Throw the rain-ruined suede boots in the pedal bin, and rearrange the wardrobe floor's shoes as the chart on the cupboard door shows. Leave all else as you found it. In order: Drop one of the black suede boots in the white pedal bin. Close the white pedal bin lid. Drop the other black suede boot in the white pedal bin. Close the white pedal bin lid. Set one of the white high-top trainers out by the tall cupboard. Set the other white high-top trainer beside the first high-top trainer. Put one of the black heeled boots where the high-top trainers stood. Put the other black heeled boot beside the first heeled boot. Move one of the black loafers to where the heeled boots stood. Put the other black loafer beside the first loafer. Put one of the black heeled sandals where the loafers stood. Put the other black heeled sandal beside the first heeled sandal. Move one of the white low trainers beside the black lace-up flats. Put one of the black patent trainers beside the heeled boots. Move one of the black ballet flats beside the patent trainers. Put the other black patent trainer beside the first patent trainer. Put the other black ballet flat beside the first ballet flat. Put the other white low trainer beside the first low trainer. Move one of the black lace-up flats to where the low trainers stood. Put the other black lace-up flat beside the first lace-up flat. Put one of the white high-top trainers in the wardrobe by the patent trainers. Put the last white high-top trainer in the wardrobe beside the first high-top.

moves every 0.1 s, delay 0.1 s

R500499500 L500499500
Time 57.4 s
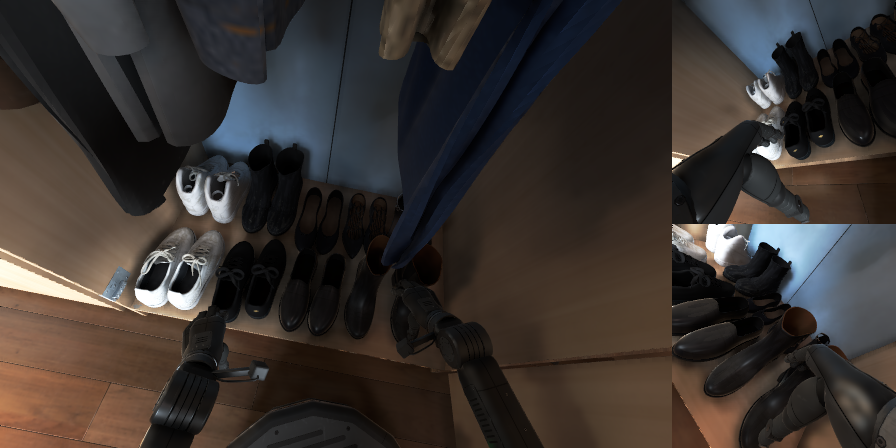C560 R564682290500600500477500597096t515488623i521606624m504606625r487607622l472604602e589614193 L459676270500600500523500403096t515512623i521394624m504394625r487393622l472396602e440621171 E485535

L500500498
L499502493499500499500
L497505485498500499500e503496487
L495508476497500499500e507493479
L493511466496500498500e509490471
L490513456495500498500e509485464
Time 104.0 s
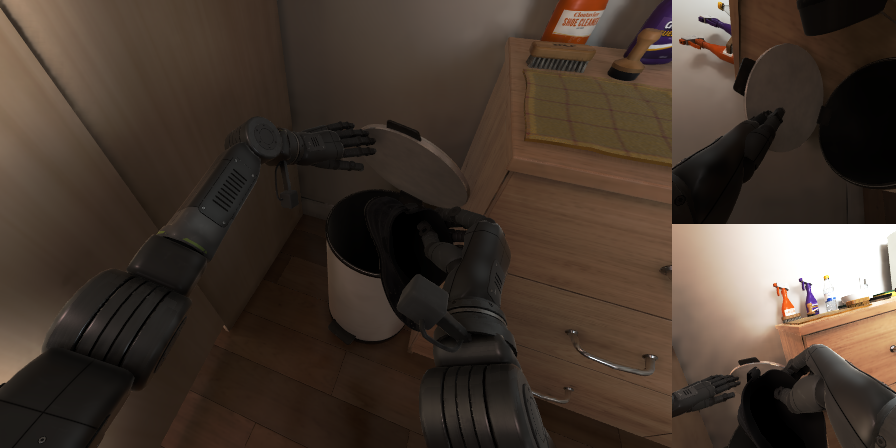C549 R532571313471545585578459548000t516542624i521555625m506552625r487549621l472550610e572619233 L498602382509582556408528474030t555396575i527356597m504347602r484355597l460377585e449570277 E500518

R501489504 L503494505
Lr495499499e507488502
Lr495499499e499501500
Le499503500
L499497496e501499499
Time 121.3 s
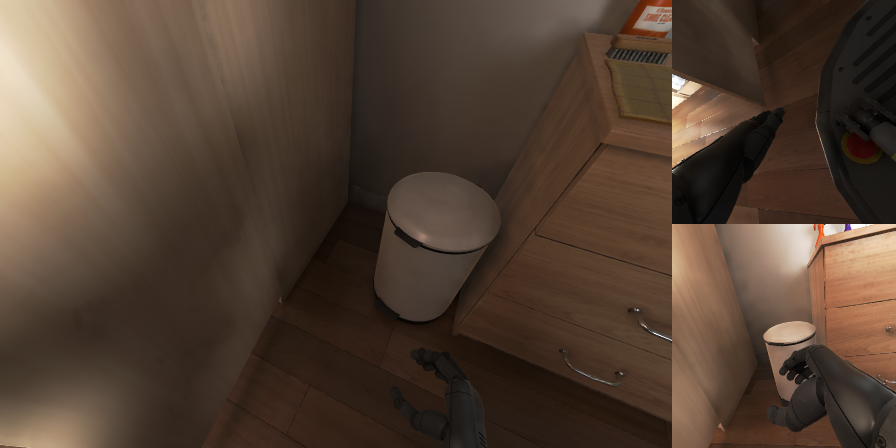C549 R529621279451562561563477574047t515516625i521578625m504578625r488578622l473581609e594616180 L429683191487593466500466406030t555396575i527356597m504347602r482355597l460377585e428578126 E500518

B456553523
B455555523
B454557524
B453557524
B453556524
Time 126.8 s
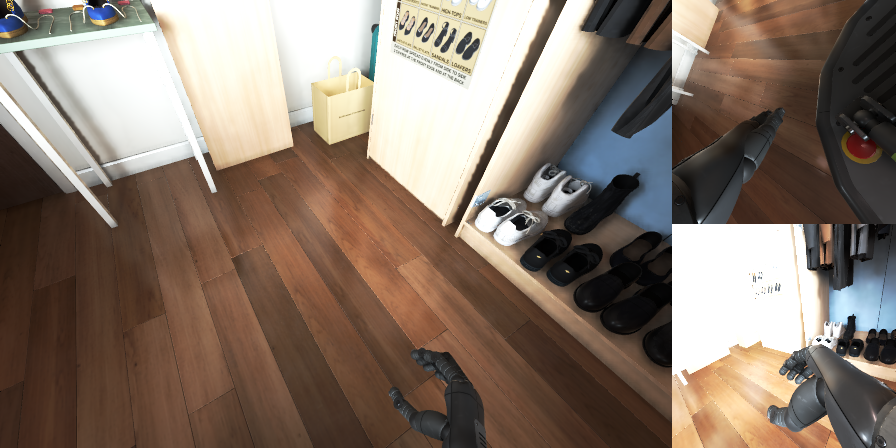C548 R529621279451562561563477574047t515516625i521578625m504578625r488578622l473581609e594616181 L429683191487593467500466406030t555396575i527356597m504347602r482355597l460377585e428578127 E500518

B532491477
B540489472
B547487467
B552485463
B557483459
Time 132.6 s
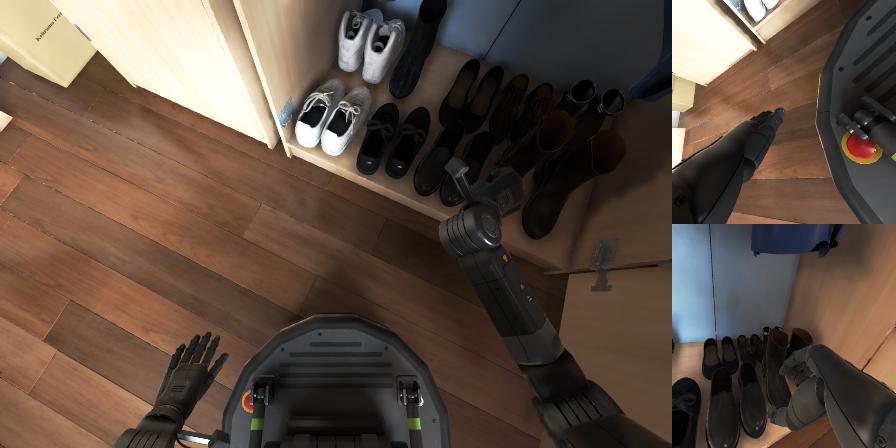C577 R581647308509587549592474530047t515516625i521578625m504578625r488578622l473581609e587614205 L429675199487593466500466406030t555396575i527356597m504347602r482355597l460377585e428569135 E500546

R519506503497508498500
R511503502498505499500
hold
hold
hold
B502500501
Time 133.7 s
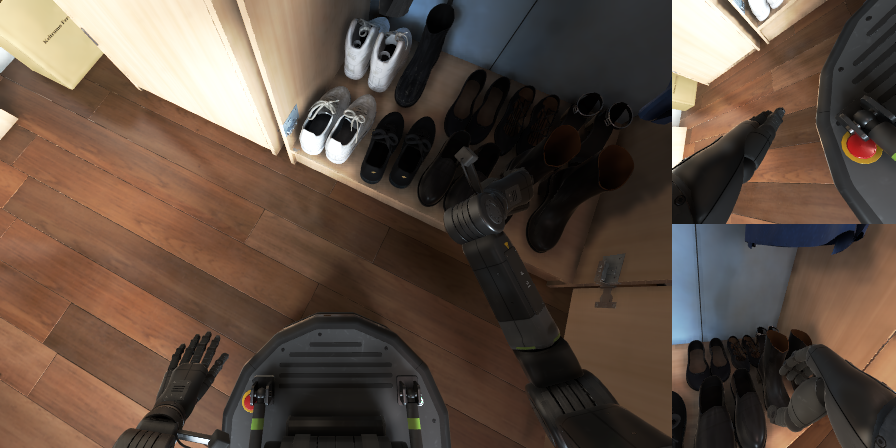C576 R588649310515588545594473522047t515515625i521578625m504578625r488578622l473581609e585615206 L429675199487593467500466406030t555396575i527356597m504347602r482355597l460377585e427569134 E500546

B552496523
B558496526
R500500500 B563496528
B566495530
B570495531
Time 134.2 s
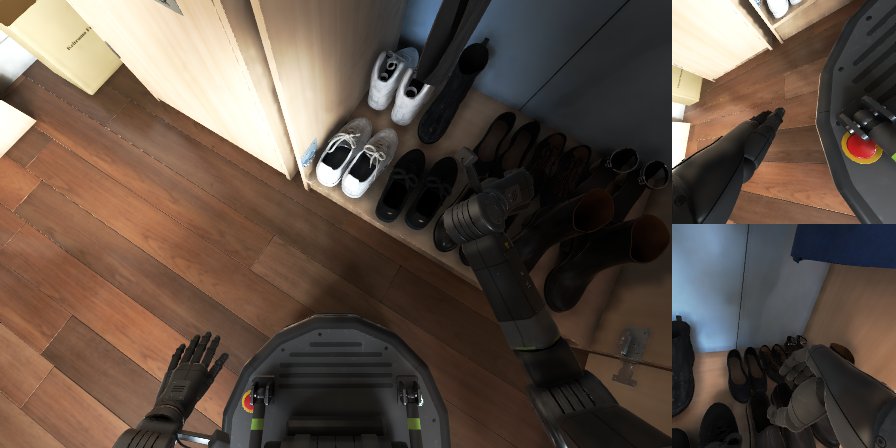C576 R588649310515588545594473522047t515516625i521578625m504578625r488578622l473581609e585615204 L429675199487593467500466406030t555396575i527356597m504347602r482355597l460377585e427569132 E500546

B569495530
B569495530
B566495529
B563496528
B558496526
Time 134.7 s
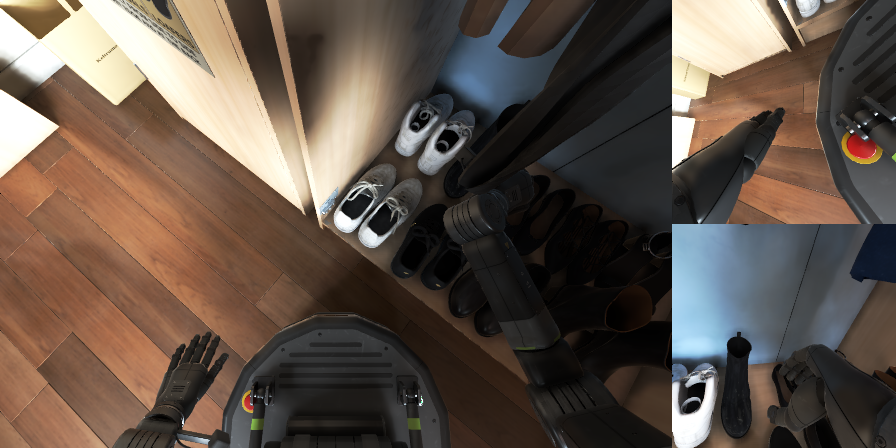C577 R588649309515588545594473522047t515516625i521578625m504578625r488578622l473581609e585614204 L429675199487593466500466406030t555396575i527356597m504347602r482355597l460377585e427569132 E500546

B552496524
B545497520
B537497516
B529498512
B519498508
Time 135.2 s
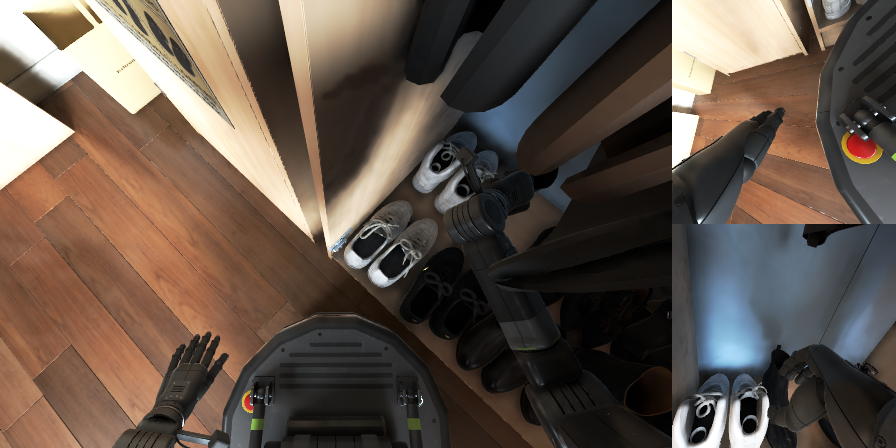C577 R588649309515588545594473522047t515516625i521578625m504578625r488578622l473581609e585614206 L429675199487593466500466406030t555396575i527356597m504347602r482355597l460377585e427569133 E500546

B509499504
hold
hold
hold
hold
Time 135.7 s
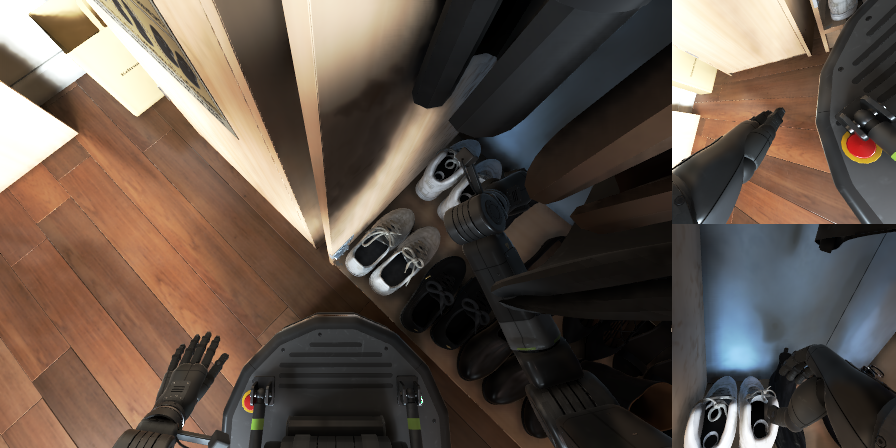C577 R588649309515588545594473522047t515515625i521578625m504578625r488578622l473581609e585614208 L429675199487593466500466406030t555396575i527356597m504347602r482355597l460377585e428569135 E500546

hold
hold
R509501502500503501500
R518504504500506502500
R525505506499509502500
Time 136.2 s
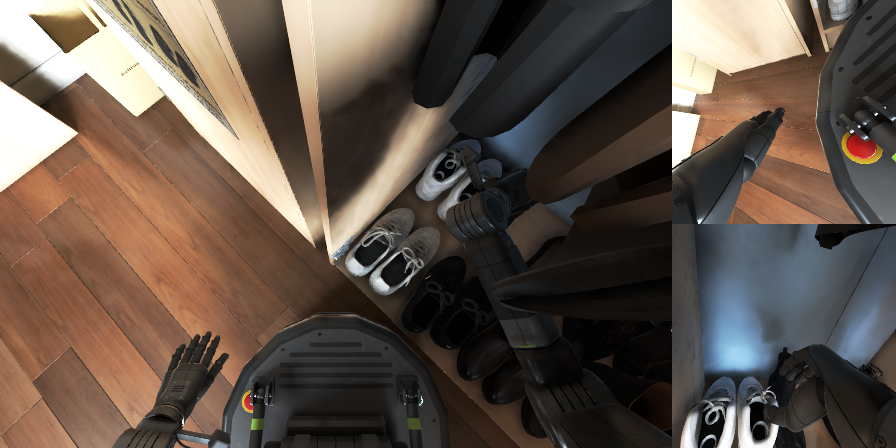C577 R590650310516588544594474519047t515515625i521578625m504578625r488578622l473581609e585614209 L429675199487593466500466406030t555396575i527356597m504347602r482355597l460377585e428569135 E500546

R528506507499510503500
R532507507499512504500e502499515
R537507507500514504500e503498518
R540507507500515505500e502497520
R539508506500515506500e501497521
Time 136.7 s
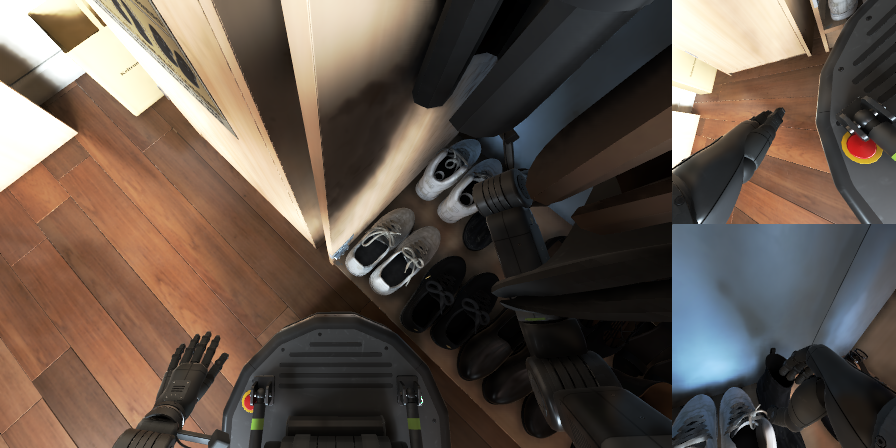C577 R608654314519590539598480499047t515515625i521578625m504578625r488578622l473581609e586614216 L429675199487593466500466406030t555396575i527356597m504347602r482355597l460377585e428569135 E500546

R538507504500516506500e501496521
R536506502500516506500e502496521
R534505500501516507500e503495520
R531505498501515508500
R529504498501514507500
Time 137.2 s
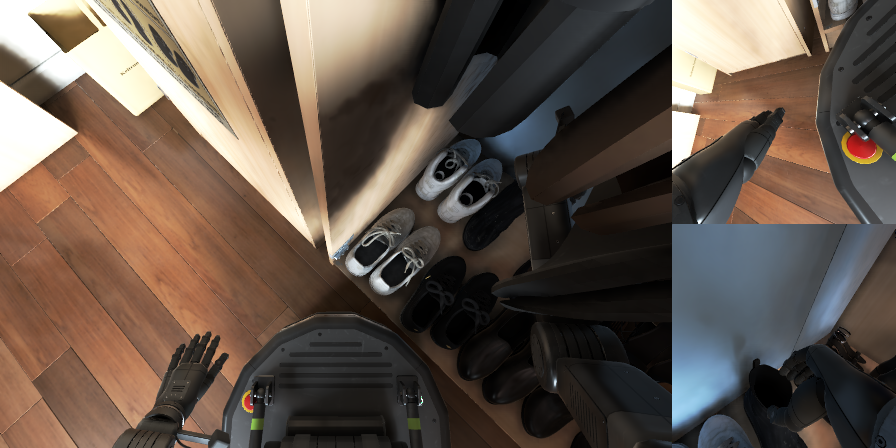C577 R627659315518592535595493470047t515515625i521578625m504578625r488578622l473581609e586612226 L429675199487593466500466406030t555396575i527356597m504347602r482355597l460377585e428569134 E500546

R527504497501514507500
R522503497501512506500
R518502496501510505500
R515502496501508504500
R513501497501507504500
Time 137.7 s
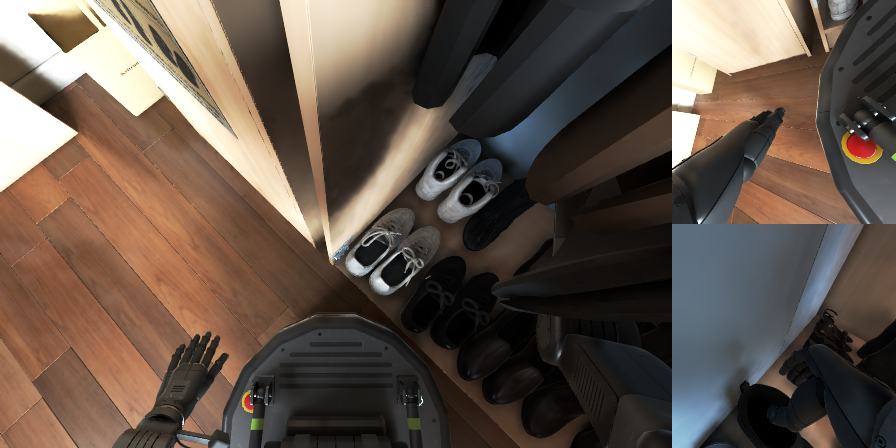C577 R639661314514593533586504450047t515515625i521578625m504578625r488578622l473581609e588609234 L429675199487593466500466406030t555396575i527356597m504347602r482355597l460377585e428569134 E500546

R507500498500504502500
hold
hold
hold
R500506501
R501515503
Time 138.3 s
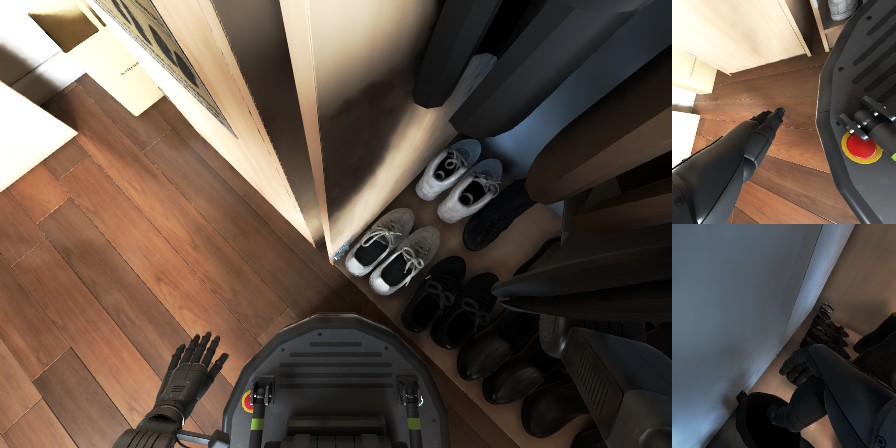C577 R642662313513594532584507446047t515515625i521578625m504578625r488578622l473581609e589607237 L429675199487593466500466406030t555396575i527356597m504347602r482355597l460377585e428569134 E500546

R502521503
R502523503
R502522503
R502521502
R502517502
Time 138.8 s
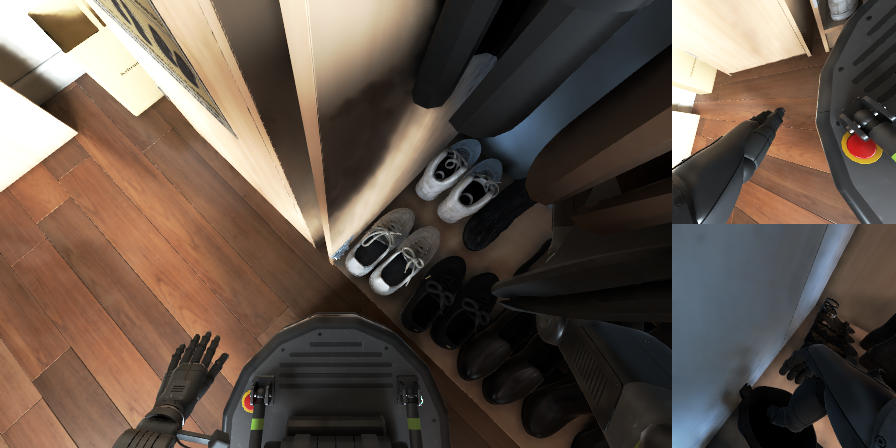C577 R643673315513594532584507446047t515515625i521578625m504578625r488578622l473581609e588606242 L429675199487593466500466406030t555396575i527356597m504347602r482355597l460377585e428569134 E500546

R501512501
R500506501
R500501500
hold
R500498499t500504500i500497500m500498500r500497500l500496500
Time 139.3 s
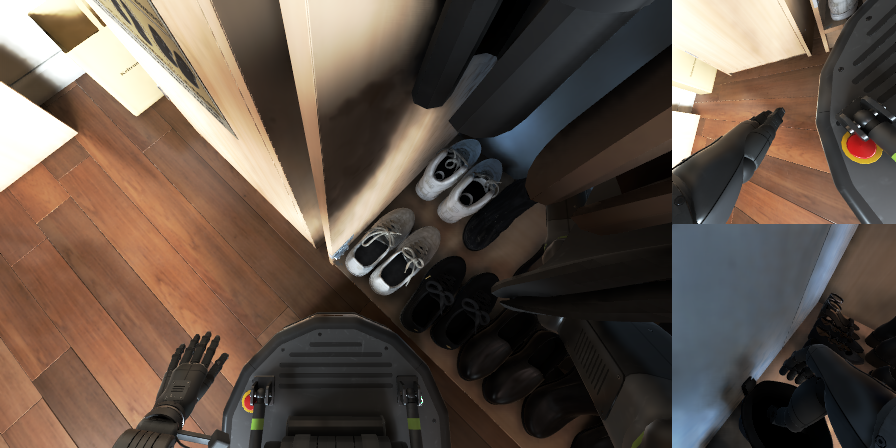C577 R643679316513594532584507446047t515515625i521578625m504578625r488578622l473581609e587604246 L429675199487593466500466406030t555396575i527356597m504347602r482355597l460377585e428569134 E500546

Rt500506500i500495500m500495500r500495500l500494500
Rt500506500i500495500r500495500l500494500
Rt500505500i500495500m500495500r500495500l500494500
Rt500505500i500495500m500495500r500495500l500495500
Rt500504500i500495500m500495500r500495500l500495500
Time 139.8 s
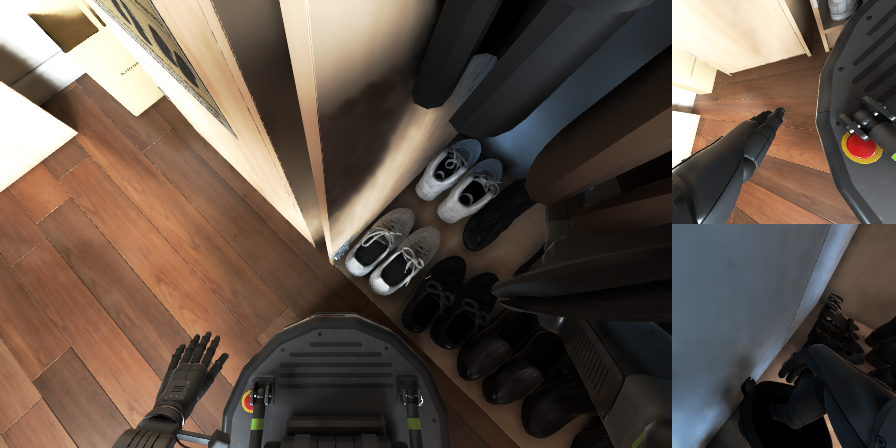C577 R643679315513594532584507446034t515522625i521571625m504572625r488572622l473573609e587604246 L429675199487593466500466406030t555396575i527356597m504347602r482355597l460377585e428569134 E500546

Rt500505500i500495500m500495500r500495500l500495500
Rt500505500i500495500m500495500r500495500l500495500
Rt500505500i500495500m500495500r500495500l500495500
Rt500505500i500495500m500495500r500495500l500496500
Rt500505500i500495500m500495500r500495500l500496500
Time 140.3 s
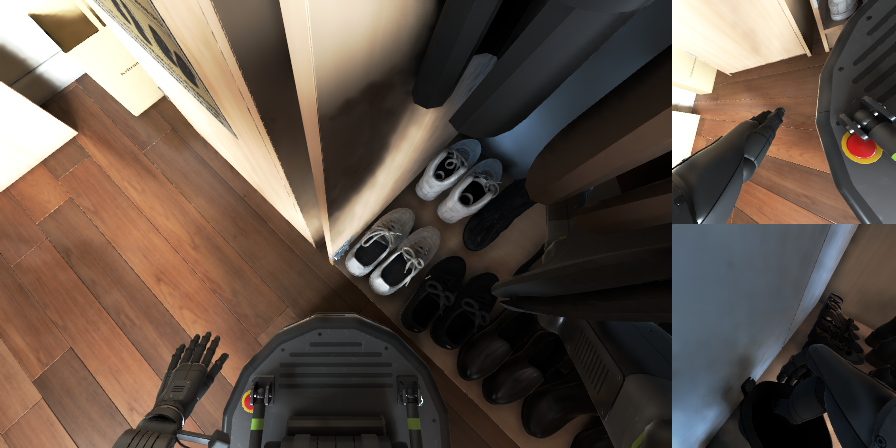C577 R643679315513594532584507446019t515529625i521564625m504564625r488564622l473565609e587604246 L429675199487593466500466406030t555396575i527356597m504347602r482355597l460377585e428569134 E500546

Rt500501500i500495500m500495500r500495500l500496500
Ri500495500m500495500r500495500l500496500
Ri500495500m500495500r500495500l500496500
Ri500495500m500495500r500495500l500496500
Ri500494500m500495500r500495500l500496500
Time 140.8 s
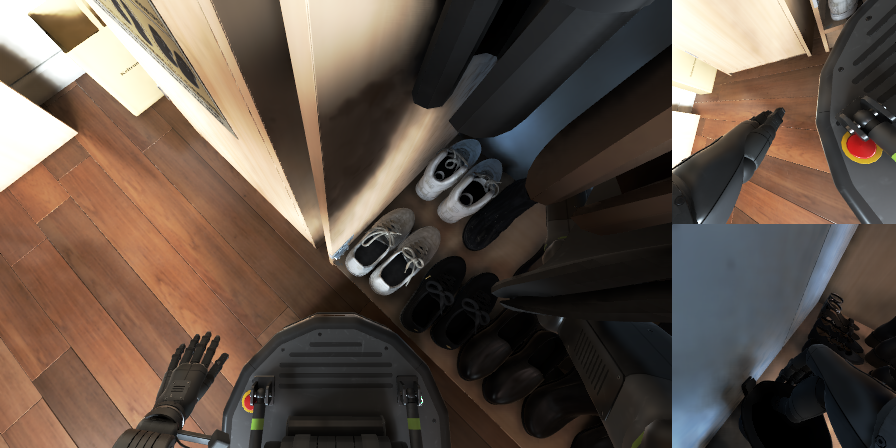C577 R643679316513594532584507446011t515530625i521556626m504556625r488556622l472559609e587604246 L429675199487593466500466406030t555396575i527356597m504347602r482355597l460377585e428569134 E500546

Ri500495500m500495500r500495500l500496500
Rt501512497i499496498m500499499r500495500l500494500
Rt502525491i499490495m501497497
Rt504537483i499485491m501494495
Rt504534482i499482490m501493496
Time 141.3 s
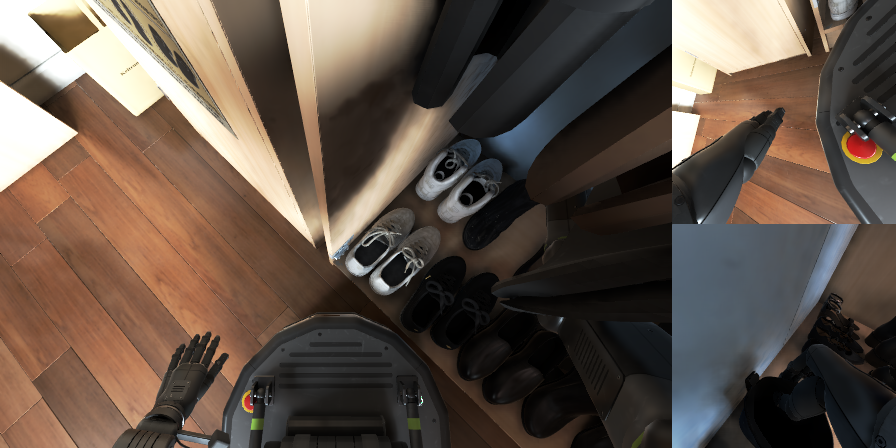C577 R643679315513594532584507446000t516538623i521551625m504551624r488550622l472552609e587604246 L429675199487593466500466406030t555396575i527356597m504347602r482355597l460377585e428569134 E500546

R497493498t504533483i499478488m500491496r501494497l500499500
R494488495
R492483492i499477488r501494497l500499500
R491479490
R490474490
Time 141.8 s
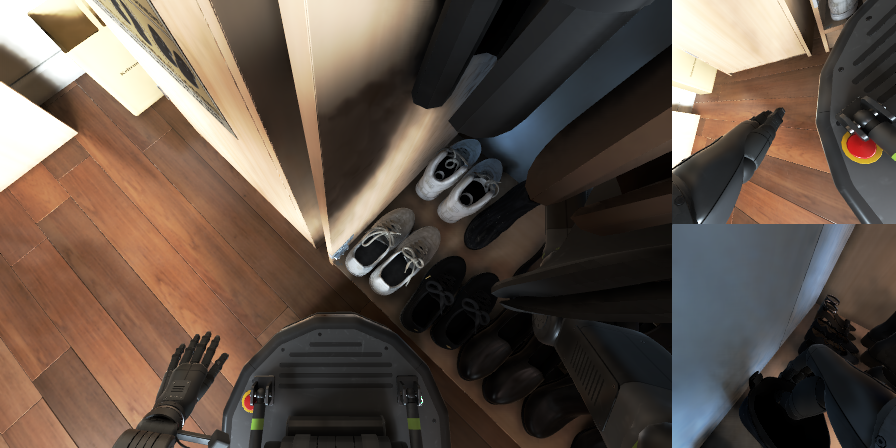C577 R641675313513594532584507446000t515539623i521551625m503550624r488548621l472550609e586607241 L429674199487593466500466406030t555396575i527356597m504347602r482355597l460377585e428569134 E500546

R490469490e503506480
R492466492e505503484
R493465493t504534481i498480489r500497498
R494469495
R497473497
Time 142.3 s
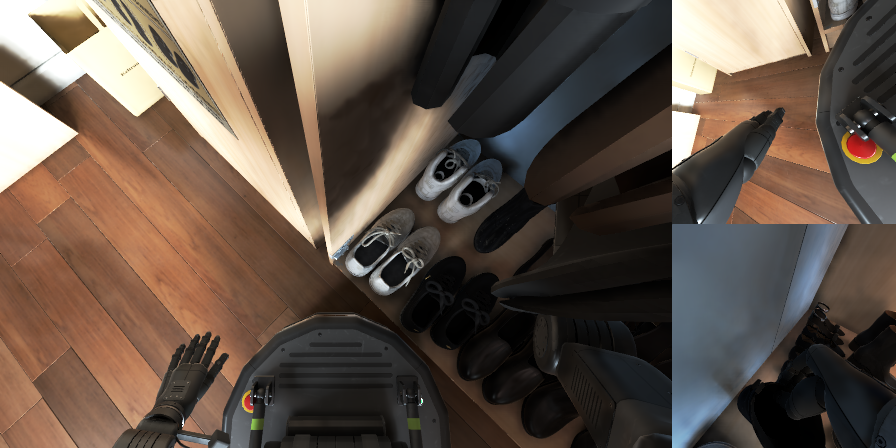C577 R636659309514594532584506446000t515538623i521550624m503550624r488547621l472550609e587610231 L429675199487593466500466406030t555396575i527356597m504347602r482355597l460377585e428569134 E500546

R499483498
hold
hold
hold
hold
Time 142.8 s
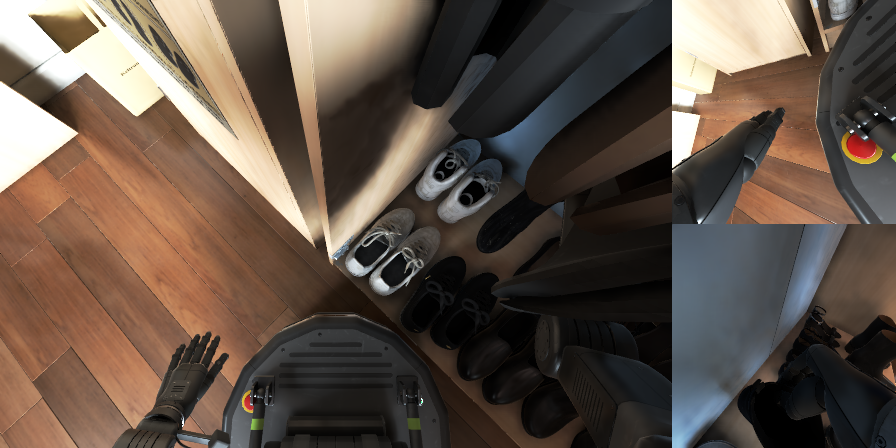C577 R636654308514594532584506446000t515538623i520550624m503550624r487547621l472550609e588610230 L429675199487593466500466406030t555396575i527356597m504347602r482355597l460377585e428569134 E500546

R499497500500500501500
R499495497501499501500
R499492492502496500500
R498489486503492499500
R497486483504490499500m502491495r501497499
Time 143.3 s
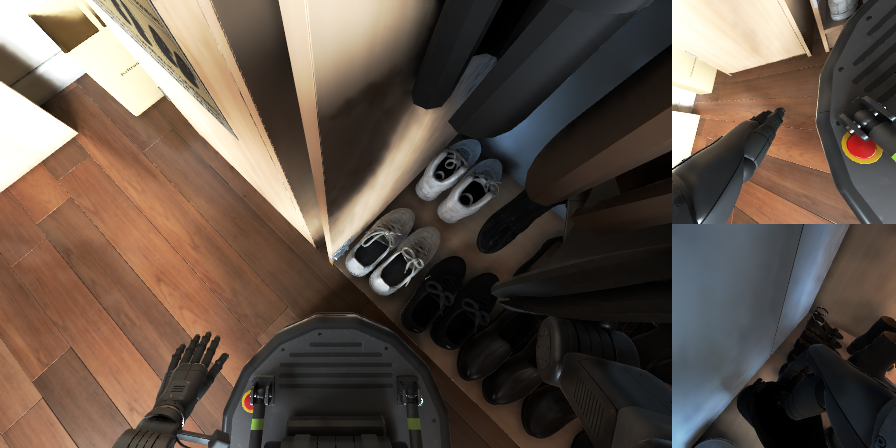C577 R636653306512593535586507449000t515538623i520550624m503550624r487547621l472550609e588611227 L429675199487593466500466406030t555396575i527356597m504347602r482355597l460377585e428569134 E500546

R495482481504488499500
R492479479504486498500e511498458
R489476477505485498500
R486472477505484497500
R483470478505483497500
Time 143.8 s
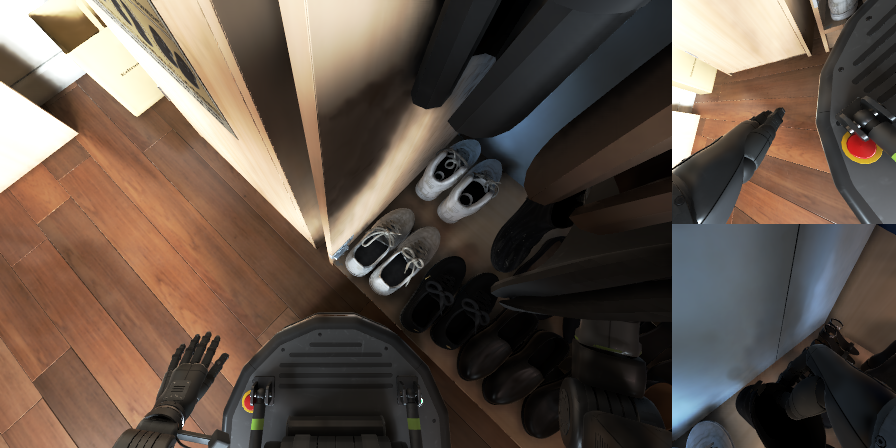C577 R631643296506589545596507472000t515538623i520549624m507551624r487548621l472550609e593611206 L429675199487593466500466406030t555396575i527356597m504347602r482355597l460377585e427569135 E500546

R480468479504482497500
R478468480503483497500e510485460
R476468481503484497500e510483464
R476471483503485497500e508484468
R479474486503487497500i499481490m498490494e506485473
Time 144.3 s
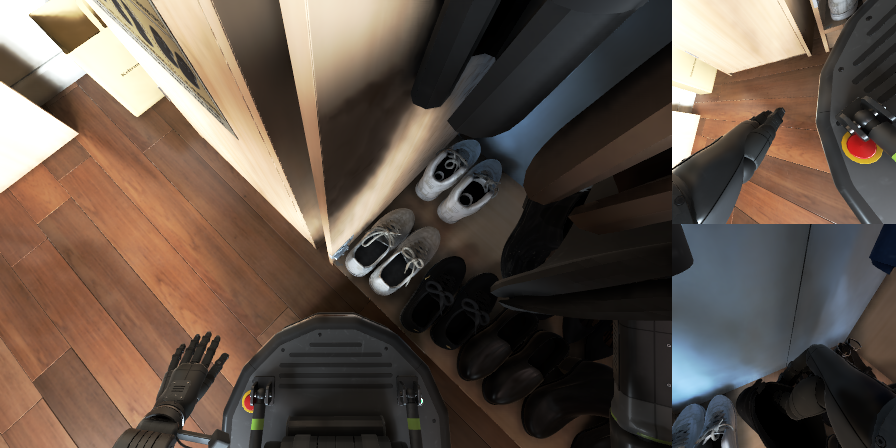C577 R620627286497586551600501504000t515538623i520550624m507550624r488548621l472550609e597605184 L429675199487593466500466406030t555396575i527356597m504347602r482355597l460377585e428569135 E500546

R481478489502489498500
R483481490501491499500
R487487493501493499500
R494493497i499480489m502492495
R499497499
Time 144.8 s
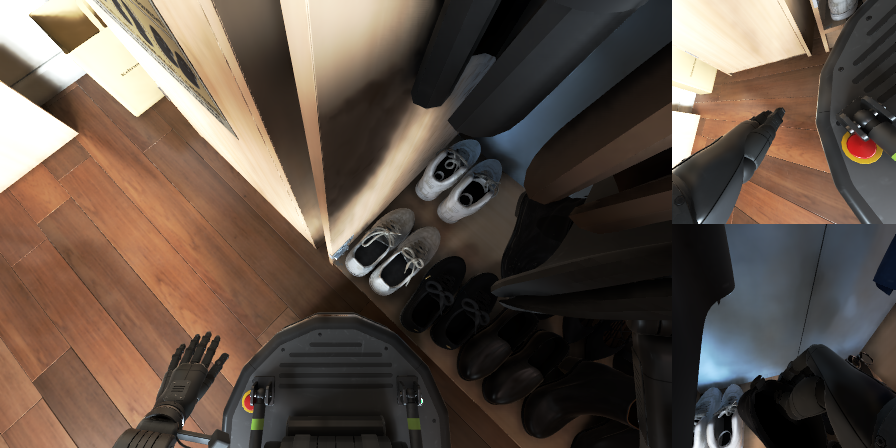C577 R611619281492585553598497521000t515538623i520550624m503549623r488547621l472550609e599598174 L429675199487593466500466406030t555396575i527356597m504347602r482355597l460377585e428569135 E500546

hold
hold
hold
Rm499490494
hold
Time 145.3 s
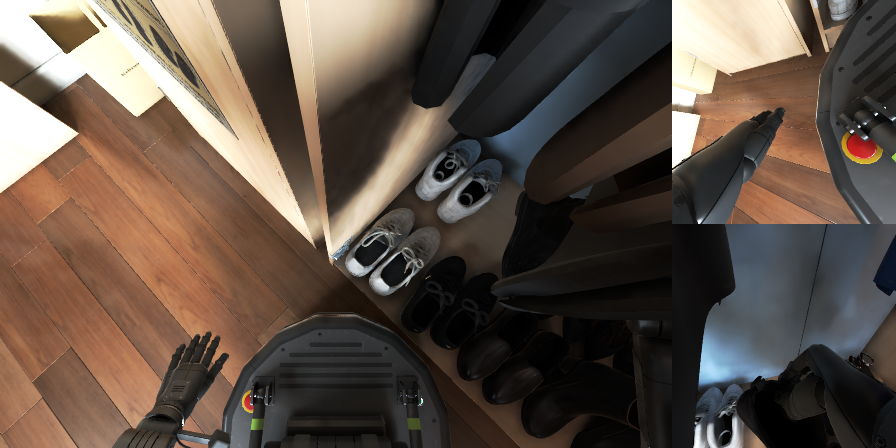C577 R611619281492584553598497520000t515538623i520550624m505550623r488547621l472550609e599598173 L429675199487593466500466406030t555396575i527356597m504347602r482355597l460377585e428569135 E500546

R500498500
Rt505534482m503493496
hold
hold
B498501499
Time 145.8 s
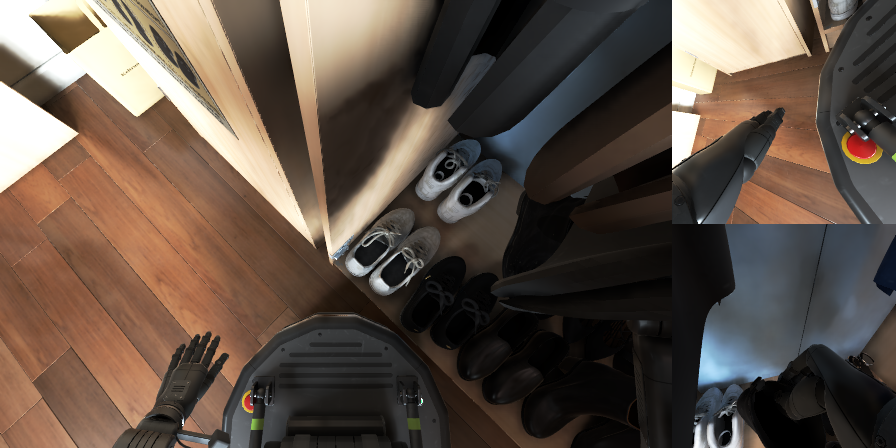C577 R611619281492584553598497520000t515538623i520550624m504550623r488547621l472550609e599598173 L429675199487593466500466406030t555396575i527356597m504347602r482355597l460377585e428569135 E500546

Rm500491495 B492502497
B483504495
B474506492
Rm503493496 B465508489
B457510486
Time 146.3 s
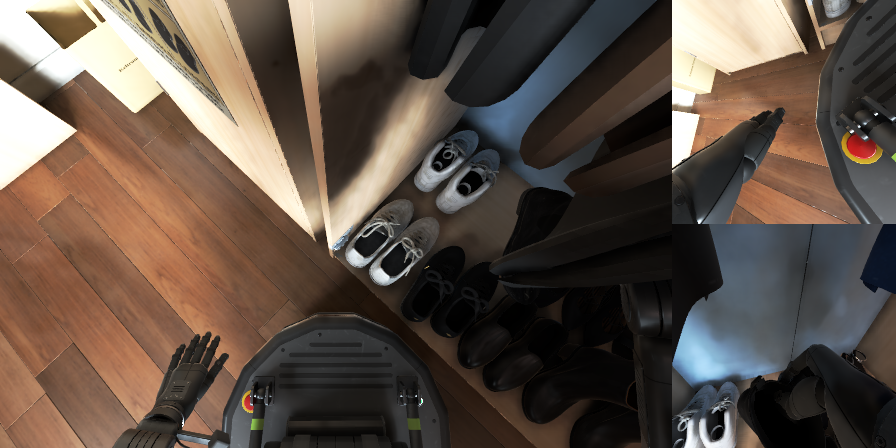C577 R611619280492585553598497520000t515538623i520550624m502549623r488546621l472550609e599598175 L429675199487593466500466406030t555396575i527356597m504347602r482355597l460377585e428569136 E500546

R499498499 B450511484
Rm500491495 B445513482
B440514481
B436516479
B433516478
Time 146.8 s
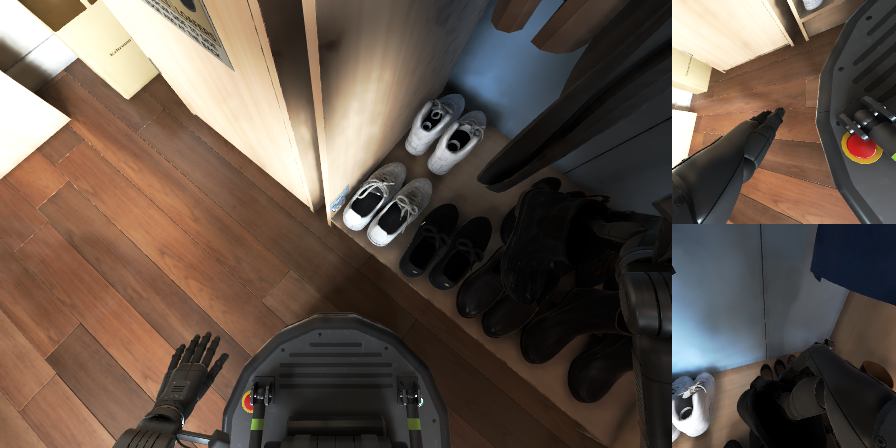C577 R611619280492585553598497520000t515538623i520550624m505550623r488547621l472550609e599598177 L429675199487593466500466406030t555396575i527356597m504347602r482355597l460377585e428569137 E500546

B432517477
B431517477
B432517478
B434516479
B438515480
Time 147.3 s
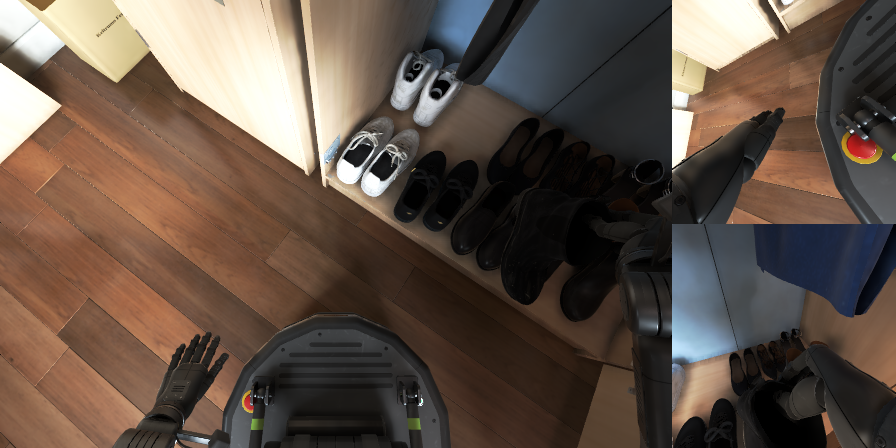C576 R611619281492584553598497520000t515538623i520550624m505550623r488547621l472550609e599598178 L429675199487593466500466406030t555396575i527356597m504347602r482355597l460377585e429569138 E500546

B442514481
B447513483
B453511485
B460509487
B468507489
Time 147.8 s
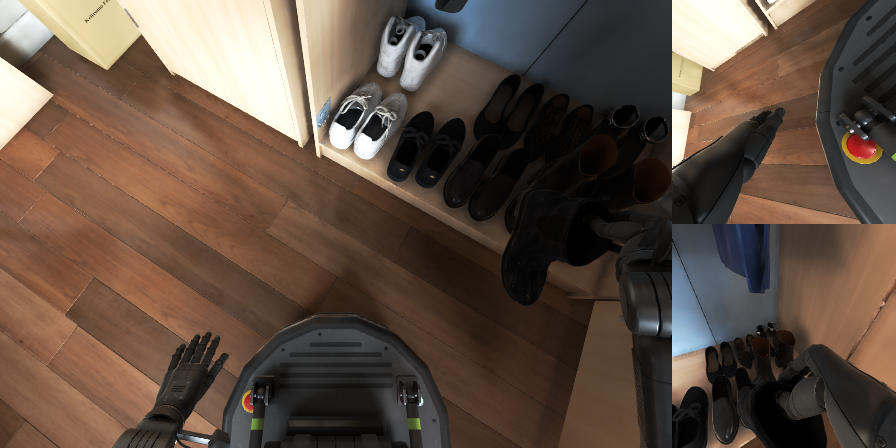C576 R611619281492584553598497520000t515538623i520550624m505550623r488547621l472550609e599598176 L429675199487593467500466406030t555396575i527356597m504347602r482355597l460377585e428569137 E500546

B477505492
B485503495
hold
hold
hold
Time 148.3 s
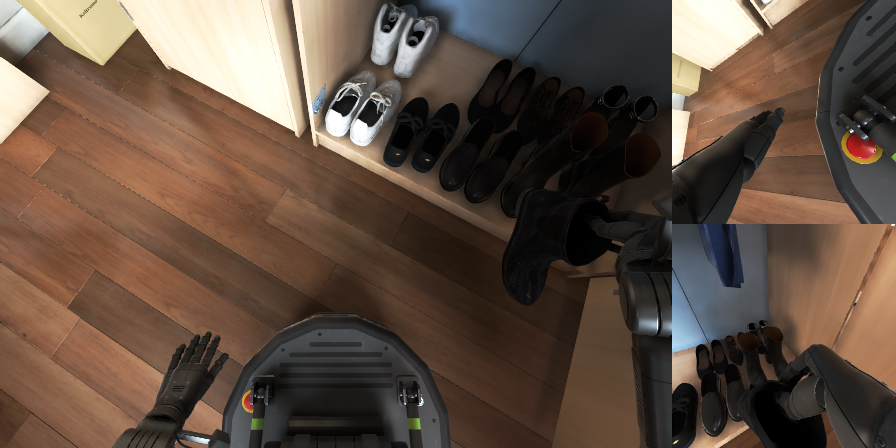C576 R611619281492584553598497520000t515538623i520550624m505550623r488547621l472550609e599599174 L429675199487593467500466406030t555396575i527356597m504347602r482355597l460377585e428570135 E500546

hold
hold
hold
hold
R491500502501498500500
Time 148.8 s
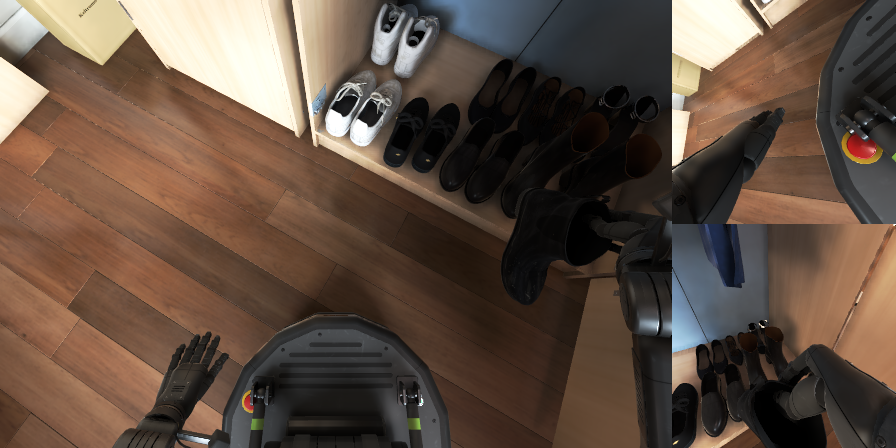C577 R611619281492584553598497520000t515538623i520550624m505550623r488547621l472550609e599598173 L429675199487593466500466406030t555396575i527356597m504347602r482355597l460377585e428569135 E500546

R481503504501495500500
R474504505502493500500
R470504505503492499500
R464505506503490499500r500499500e492504498
R459505507504489500500e492504499
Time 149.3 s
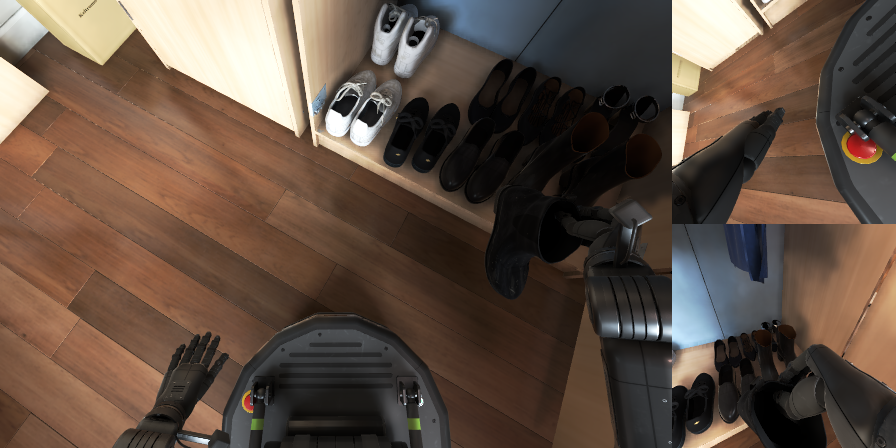C577 R599621283487583555595494531000t515538623i520550624m505550623r488547621l472550609e595600173 L429675199487593466500466406030t555396575i527356597m504347602r482355597l460377585e428569135 E500546

R455504508505488500500e489505499
R452502507505488500500m500492495r501497499e487506499
R452500506505488500500e487506499
R452498505506487500500e486506499
R451495503506487501500i498479489m502493497r500499499e486506499
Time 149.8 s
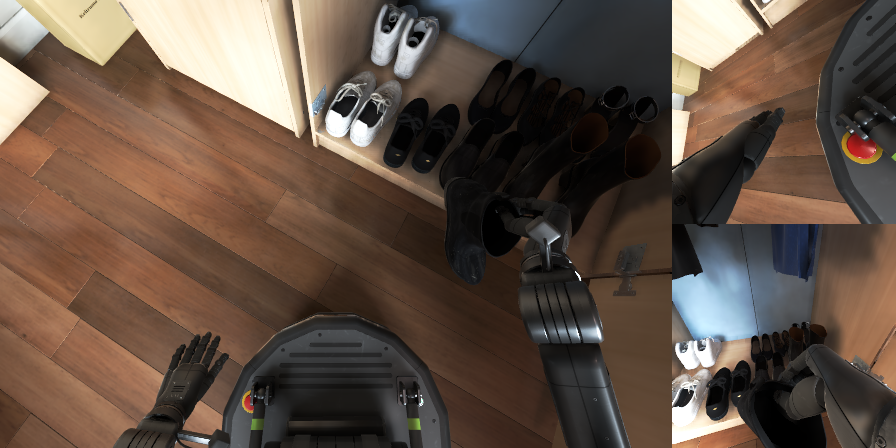C576 R574624287475578558586490550000t515538623i520550624m503549623r488546621l472550609e589604173 L429675199487593466500466406030t555396575i527356597m504347602r482355597l460377585e428570135 E500546

R452492502507488501500e487506499
R453489501508489501500e487505499
R453488500507489502500i498480489m500492495e487504499
R455486499507489502500e487503500
R457486498507489502500e488503500
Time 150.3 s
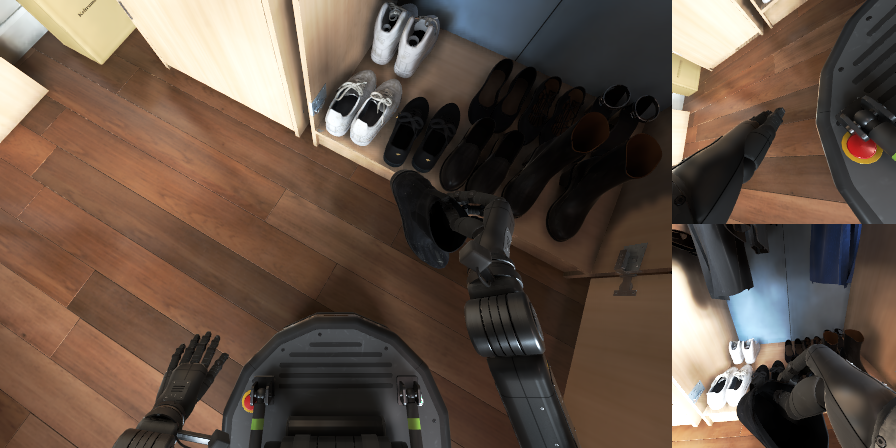C577 R548619288462570561574484565000t516538623i521550625m505549623r487547621l472550609e581607172 L429675199487593466500466406030t555396575i527356597m504347602r482355597l460377585e428569135 E500546

R463488498507491501500e490503500
R469488498506492501500
R474489498505494502500
R479490498504495502500i499479488
R487494499502497501500
